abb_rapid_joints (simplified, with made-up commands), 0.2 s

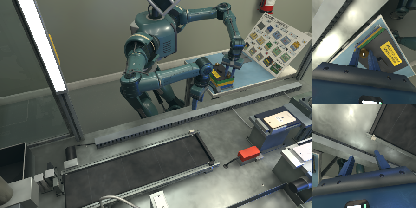R joints 111 69 -100 113 -80 96 51, 401 -323 160, 0 -1 -100, -14 -99 1, 60. L joints 101 25 -107 92 100 -77 145, 480 89 71, 0 0 -100, -99 15 0, 25. Torso joints 343. Base. Camera 555 -1099 894, -31 65 -69, 90 43 -1
T_ROB_R: MoveAbsJ [110.6,69.2,-100.0,112.6,-79.9,96.2,51.3], v10, fine, tool0;
T_ROB_R: g_MoveTo 60.0;
T_ROB_L: MoveAbsJ [101.1,25.4,-107.2,92.1,99.9,-77.3,145.2], v10, fine, tool0;
T_ROB_L: g_MoveTo 25.1;
Set_torso [342.7];
Set_base [0.0,0.0,0.0];

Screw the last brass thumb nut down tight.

T_ROB_R: MoveAbsJ [110.3,69.3,-100.2,112.8,-80.2,95.8,51.3], v10, fine, tool0;
T_ROB_L: MoveAbsJ [99.6,25.6,-105.8,91.8,98.6,-78.2,116.7], v30, fine, tool0;
T_ROB_L: g_MoveTo 21.5;
Set_torso [345.8];
Set_base [-0.2,0.0,0.0];
